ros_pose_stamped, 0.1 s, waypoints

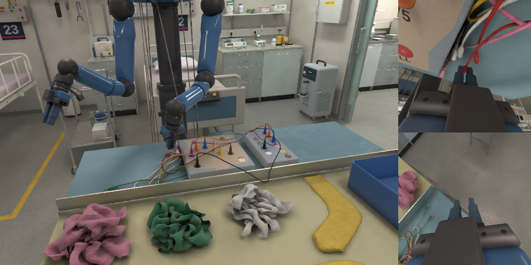R 433 -531 254, 45 -40 -80, -66 -75 0, 21. L 360 -69 46, -33 -13 -94, 34 -94 2, 10. Base. Camera 1484 -136 630, -89 17 -42, 20 98 -3
right_pose: {position: {x: 0.4326, y: -0.5305, z: 0.2538}, orientation: {x: 0.887, y: -0.337, z: 0.295, w: 0.114}}
right_gripper: {position: 0.0209}
left_pose: {position: {x: 0.3599, y: -0.0688, z: 0.0459}, orientation: {x: 0.969, y: 0.169, z: -0.176, w: 0.038}}
left_gripper: {position: 0.0099}
base: {forward: 0.0000, left: 0.0000, turn_left: 0.000}

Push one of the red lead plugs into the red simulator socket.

right_pose: {position: {x: 0.4322, y: -0.5306, z: 0.2541}, orientation: {x: 0.887, y: -0.337, z: 0.295, w: 0.114}}
left_pose: {position: {x: 0.3619, y: -0.0590, z: 0.0959}, orientation: {x: 0.986, y: 0.128, z: -0.094, w: 0.053}}
left_gripper: {position: 0.0000}
base: {forward: 0.0001, left: 0.0002, turn_left: 0.000}
